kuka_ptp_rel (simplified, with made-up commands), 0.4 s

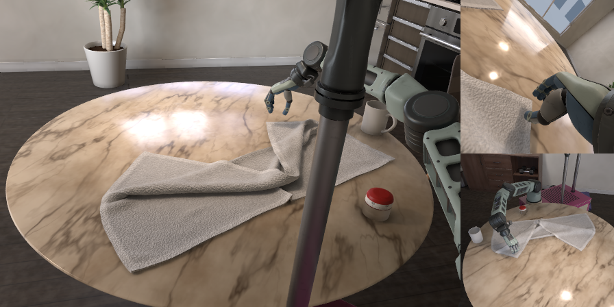R joints -24 71 69 42 -35 64 -48, 833 598 801, 0 0 -100, -26 97 0, 32, tips 13 17 105, 17 61 105, 4 62 105, -10 62 102, -23 64 92. Camera -310 122 1337, 75 43 -50, 52 -85 5

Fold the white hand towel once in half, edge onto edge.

PTP_REL {A1 1.31, A2 -0.22, A3 -0.79, A4 3.62, A5 -0.23, A6 -3.15, A7 2.15}
GRIP(39.4)
SET_thumb({thumb_x 0.2, thumb_y -3.6, thumb_z 0.2})
SET_index({index_x 0.0, index_y 4.1, index_z 0.0})
SET_middle({middle_x 0.0, middle_y 4.4, middle_z 0.5})
SET_ring({ring_x 0.0, ring_y 3.6, ring_z 0.0})
SET_little({little_x 0.0, little_y 4.4, little_z 0.0})
